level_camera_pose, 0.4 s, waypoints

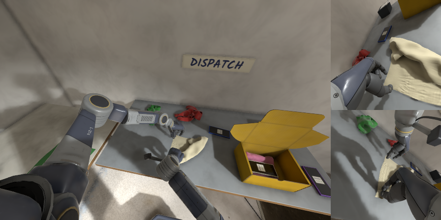R 36 654 297, 1 100 2, 35 -2 94, 0, tips 14 33 125, 18 47 124, 6 44 66, -10 42 58, -22 41 52. L 79 654 466, -1 100 0, -90 -1 -43, 20, tips 15 -22 125, 15 -71 125, 6 -44 74, -10 -40 66, -21 -39 60. Base. Head 10 42. Camera 684, 0 67 74, 100 0 0
R509664324501600502535498594000t500500500i500500500m500500500r500500500l500500500 L520663366499600500410499457020t500500500i500500500m500500500r500500500l500500500 B500500500 E500500

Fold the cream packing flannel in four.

R509664324500600501533499594021t501489499i497524501m500499508r500499505l500498505 Lt500499500l501500499
